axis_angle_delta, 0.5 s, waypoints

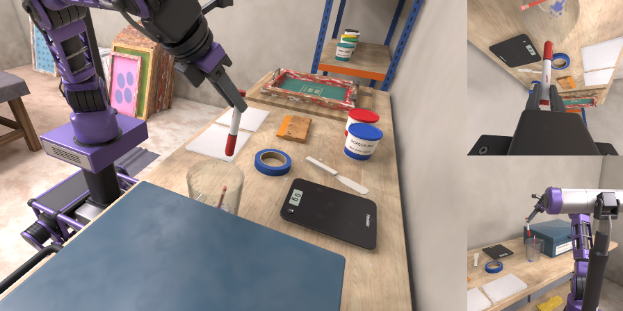R 588 -129 296, 27 57 -77, -90 44 1, 15. Camera 763 -552 493, -31 76 -57, 91 41 5

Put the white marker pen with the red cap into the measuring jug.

position: -0.6 -1.0 -11.5; rotation: 0.11 -0.12 0.99 0.2; gripper: 0.0
